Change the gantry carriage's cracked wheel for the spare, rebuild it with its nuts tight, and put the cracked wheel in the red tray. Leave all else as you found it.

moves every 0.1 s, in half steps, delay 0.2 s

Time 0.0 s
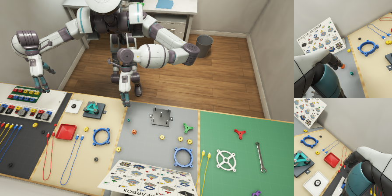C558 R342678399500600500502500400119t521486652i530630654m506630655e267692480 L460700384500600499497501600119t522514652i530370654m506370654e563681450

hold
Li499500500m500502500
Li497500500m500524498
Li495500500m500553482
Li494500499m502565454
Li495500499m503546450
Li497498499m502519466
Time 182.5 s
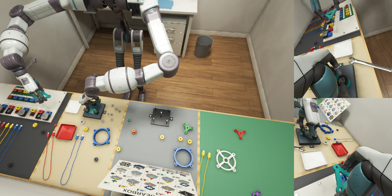C558 R314707393500600500546500411068t521513653i530600655m506601655e269647523 L397728384518598507596481519015t525467634i526419636m509444578e524657404

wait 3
L498500501500500503500
L498500501499500506500
L500500500499500506500
L500500500498500504500
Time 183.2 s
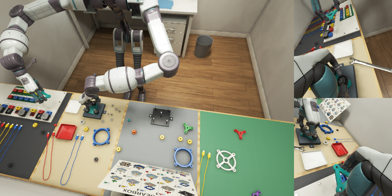C558 R314707393500600500546500411068t521513653i530600655m506601655e269647523 L397728384517598507596482519015t525467634i526419636m509444578e524656404

L498500501498500504500
L498500501498500504500
L500500500499500506500
L499504498
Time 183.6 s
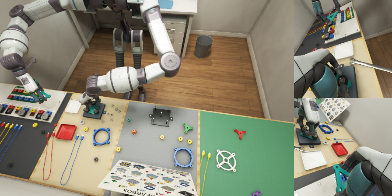C558 R314707393500600500546500411068t521513653i530600655m506601655e269647523 L397728384514599506597485520015t525467634i526419636m509444578e526657405

L500508500500500503500
L498512501498500501500
L500498500500500500500
L499492498
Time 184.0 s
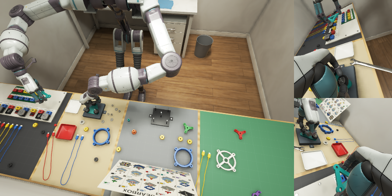C558 R314707393500600500546500411068t521513653i530600655m506601655e269647523 L397728384511599505597488519015t525467634i526419636m509444578e528658406

hold
hold
hold
hold
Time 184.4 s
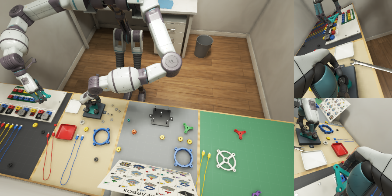C558 R314707393500600500546500411068t521513653i530600655m506601655e268647523 L397728384511599505597489519015t525467634i526419636m509444578e528658406

L498500501
hold
L498504501
L498508501
L498512501
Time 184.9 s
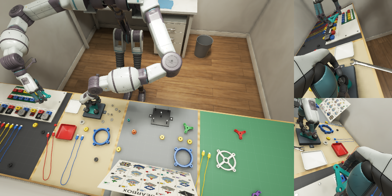C558 R314707393500600500546500411068t521513653i530600655m506601655e269647523 L397728384511599505597489519015t525467634i526419636m509444578e528658406

L498514501
L498514501
L498512501
L498508501498500501500
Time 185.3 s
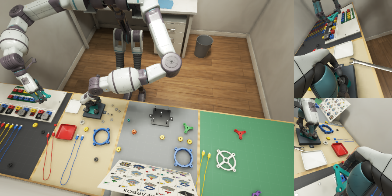C558 R314707393500600500546500411068t521513653i530600655m506601655e269647523 L397730384511599505597489520015t525467634i526419636m509444578e528659406

hold
hold
Lt501492497i501508497
L498498501t500496499i500504499
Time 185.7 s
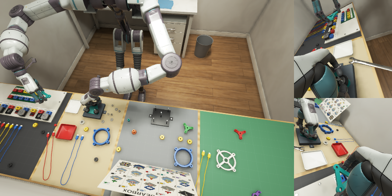C558 R314707393500600500546500411068t521513653i530600655m506601655e269647523 L397731384510599505597489520015t525467634i526419636m509444578e528660406

Lt500500499i501500500
L500496500t500501500i500499500
L500492500i500499500
L500472500t500501500i499499500
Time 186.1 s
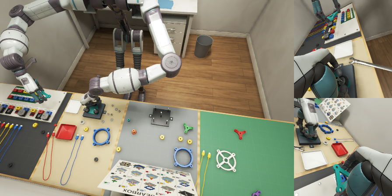C558 R314707393500600500546500411068t521513653i530600655m506601655e268647523 L397731384510599505597489520016t524467634i526419636m509444578e528660406

L500450500t500502500i499497500m500501502
L503438497500498500500t500505500i499494500m500501507
L510442497500494500500i500494499m500500507e513468494
L528462493500482500500t500502499m500500507e531476503
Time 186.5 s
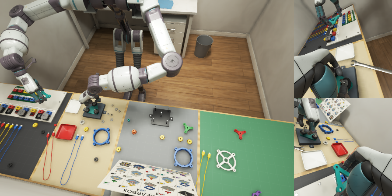C558 R314707393500600500546500411068t521513653i530600655m506601655e268647523 L397726384510599504597489520018t524469634i525417636m509444579e528658406

L548482489498470501500i500499499m500500507e551490518
L568498486497456503500m500501506e569504531
L583498482495446504500m500501504e580506541
L589502482495442504500e581508545
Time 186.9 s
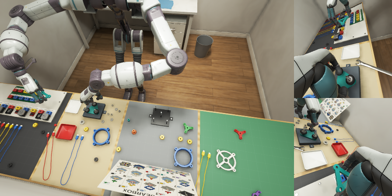C558 R314708393500600500546500411068t521513653i530600655m506601655e268647523 L404717383508600505593490535024t524472633i525411635m509445590e534654407

L590500481495442504500m500500501
L589502482494442502500
L587502481493442501500
L581510483494446499500
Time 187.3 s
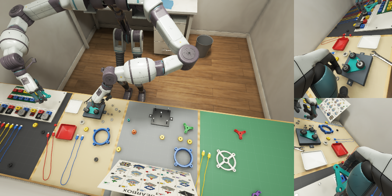C558 R314707393500600500546500411068t521513653i530600655m506601655e269647523 L422717379503600505572495569023t524472633i525411635m509446593e550655416

L574524484494450499500e535512534
L555552489496464498500e520520525
L535576492496476498500e506532521
L514584499e496538514
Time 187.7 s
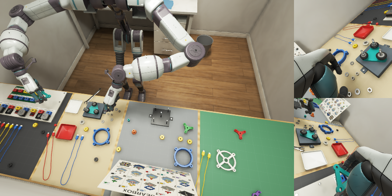C558 R314707393500600500546500411068t521513653i530600655m506601655e269647523 L438720375500600501541499591023t524472633i525411635m509446593e561658424

L504566499e492530509
L500540500e495516504
hold
hold
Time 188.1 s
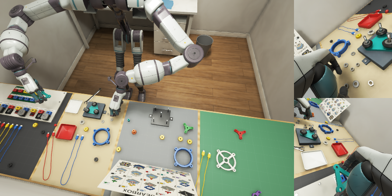C558 R314707393500600500546500411068t521513653i530600655m506601655e268647523 L441735374501600500535499594023t524472633i525411635m509446593e561664428

hold
L503514503t500498500i500501500
L505528503t500495500i501505500
L504530502
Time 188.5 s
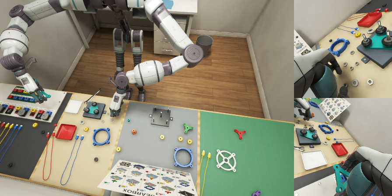C558 R314707393500600500546500411068t521513653i530600655m506601655e268647523 L441735374501600500535500594023t524472633i525411635m509446593e561665428

L502520499i501505500
L500512500t500498500i500504500
hold
Lt500498500
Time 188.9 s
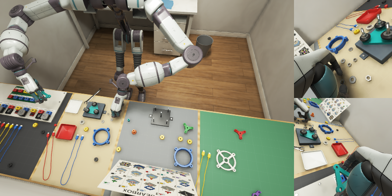C558 R314707393500600500546500411068t521513653i530600655m506601655e268647523 L442741375501600500535500594016t524467633i526417635m509446593e561667429

Lt500501500i500501500
Lt500501500
Lt500497500i501504500
Lt500496500i501504500
Lt499496500i500504500
Rt500520498m500494499 Lt500497500i500504500
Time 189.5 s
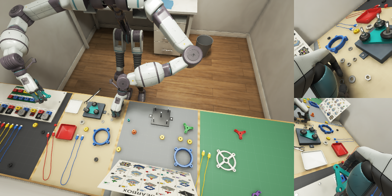C558 R314707393500600500546500411068t521513653i530600655m506601655e268647523 L441741375501600500535500594011t524465633i526422635m509446593e561667429

Lt500497500i500504500
Lt500497500i500504500
Lt500496500i501504500
Lt500496500i501504500
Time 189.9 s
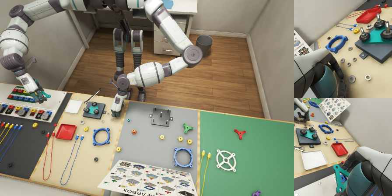C558 R314707393500600500546500411068t521513653i530600655m506601655e268647523 L441741375501600500535500594004t524461633i527427635m509446593e561667429

Lt500496500i500504500
Lt500499499i500501499
Lt500497498i500503498m500500497
Lt501495497i501505497m500501496
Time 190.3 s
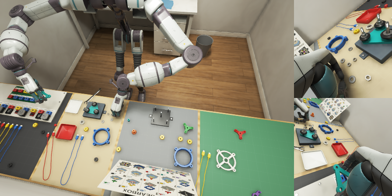C558 R314707393500600500546500411068t521513653i530600655m506601655e268647523 L441741375501600500535500594001t524458634i527429636m509446593e561667429

Lt501496498i501504498m500500496
Lt501494498i501506498m500500496
Li501506497m500500496
Rt502520498 Lm500500496
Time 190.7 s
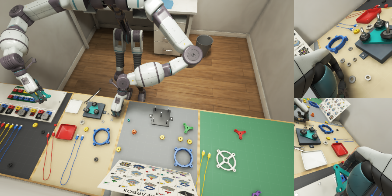C558 R314707393500600500546500411068t521513653i530600655m506601655e268647523 L441741375501600500535500594000t524458633i527429635m509446589e561667429

hold
Lm500500496
L500500500
L500492500m500500496
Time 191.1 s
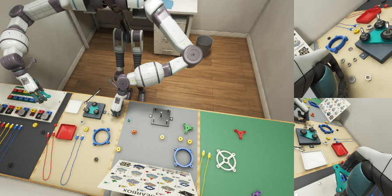C558 R314707393500600500546500411068t521513653i530600655m506601655e268647523 L441741375501600500535500594000t524458633i527430635m509446584e561667429

L500482500
L500470500m500499498
L500458500
L500438500e506468488
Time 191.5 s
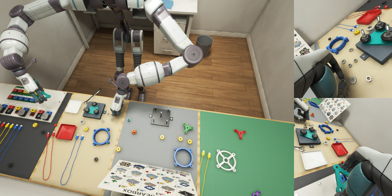C558 R314707393500600500546500411068t521513653i530600655m506601655e268647523 L441738375501600500535500594000t524458633i527430635m509446579e561667429

L499420498e506460485
L490418500500506500500e500462484
L480432504502512499500e495470484
L469458507502520499500e488480482
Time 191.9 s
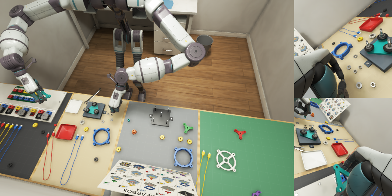C558 R314707393500600500546500411068t521513653i530600655m506601655e268647523 L441725375501600500535500594000t524458633i527430635m509445579e563661427

L458480508500526500500e485490481
L448496512501534502500
L442498511501538502500
L439500514501540502500
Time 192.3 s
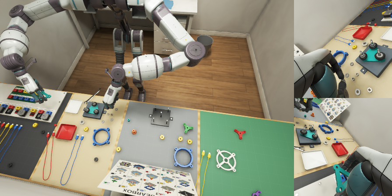C558 R314708393500600500546500411068t521513653i530600655m506601655e269647523 L436717376502600500547500588000t524458633i527430635m509445579e561657424

L439500514500540500500
L439500514498538501500e466492474
L439500514500538503500
L439498514501540502500
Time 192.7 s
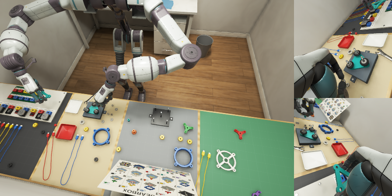C558 R314707393500600500546500411068t521513653i530600655m506601655e269647523 L422717379502600499572499570000t524458633i527430635m509445579e554657419

L440500515501540502500
L439500514501540502500
L440500512501538502500
L446500513501534502500e456488474
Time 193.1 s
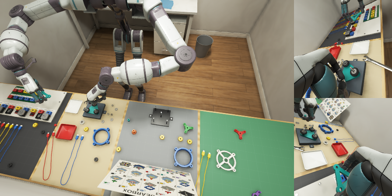C558 R314707393500600500546500411068t521513653i530600655m506601655e269647523 L409717382501600499588500547000t524458633i527430635m509445579e546655413

L455500511501530502500
L467504506501522502500
L478512505501514502500
hold
